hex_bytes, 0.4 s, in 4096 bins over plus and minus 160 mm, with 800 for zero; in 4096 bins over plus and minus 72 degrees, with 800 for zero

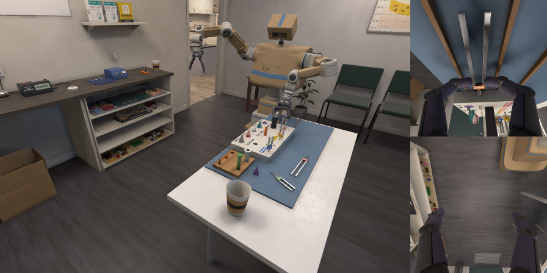R -60 383 1807, 0 100 0, 80 0 -60, 126, tips 0 -74 146, 0 74 147. L 515 605 1333, -29 88 -37, 78 0 -62, 19, tips 0 18 131, 0 -18 131. Base. Camera 634, 1 49 87, 100 -2 0

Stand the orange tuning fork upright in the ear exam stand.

8008008008008008000008008008008008008006008ED6C384578FA9EF5E800800800800800800800800800
